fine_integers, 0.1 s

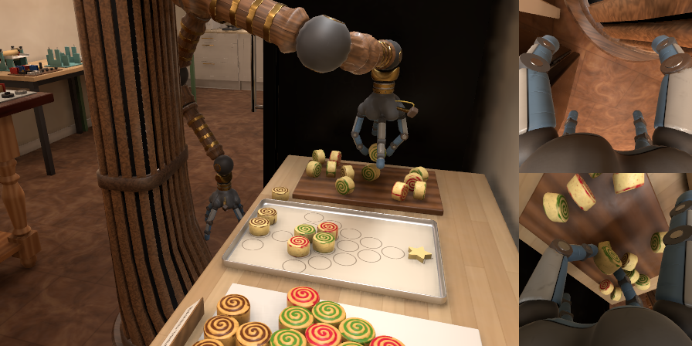R 639 14 1004, 1 4 -100, -100 -1 -1, 46, tips 0 -33 179, 137 0 166, 0 33 178, -137 0 164. L 66 298 524, -1 0 -100, -47 -88 0, 195, tips 0 110 179, 110 0 179, 0 -110 179, -110 0 179. Base. Camera 540 -1284 1442, -19 91 -38, 98 20 0
63915,1381,100381,-22138,21843,323,4620,0,-3272,17853,13668,3,16556,28,3308,17850,-13716,1,16427,6554,29797,52374,30461,-7555,-90,19540,0,10966,17888,10971,-4,17885,-2,-10982,17880,-10980,-1,17881,0,0,0

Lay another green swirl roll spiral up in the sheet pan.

63865,-4539,100305,-20418,23310,541,3115,0,-2996,17752,13948,3,16319,29,2949,17698,-13472,1,16586,6549,29804,52389,30456,-7558,-87,19540,0,10966,17887,10971,-4,17885,-3,-10982,17880,-10984,-1,17879,5,9,4
